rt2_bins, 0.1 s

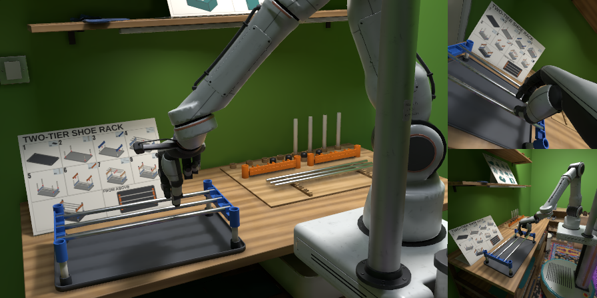R 452 361 161, 17 -4 -98, 98 -11 18, 18, tips 22 47 177, 34 86 178, 10 86 177, -14 57 94, -30 55 85. Base. Camera -589 675 602, 88 -38 -29, -41 -91 -4

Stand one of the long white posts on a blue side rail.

0 128 128 128 128 128 128 221 128 128 128 128 128 128 128 128 128 128 128 128 128 128 128 128 108 128
